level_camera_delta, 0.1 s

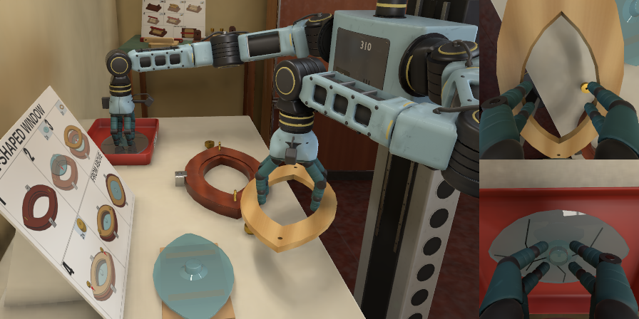R -325 469 1199, 0 100 0, 8 0 -100, 30, tips 18 -23 131, 19 23 131, -19 22 131, -19 -23 131. L 104 385 714, 0 100 -1, -98 0 20, 80, tips 19 49 132, 19 -47 132, -19 -47 132, -19 49 131. Base. Camera 493, 1 40 92, 100 -3 0

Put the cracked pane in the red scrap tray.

R501487500500500500498t500501500i500500500m500500500r500500500 L500499500500500500532t502534487i500454480m500455480r500544480 B500500500
